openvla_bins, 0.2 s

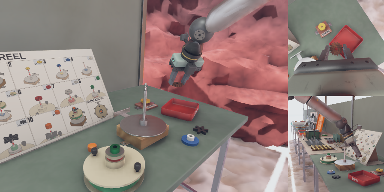R 133 -58 742, -21 65 73, 94 -5 32, 45. Camera 333, 6 -94 -32

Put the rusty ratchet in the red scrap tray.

144 154 161 127 131 129 81
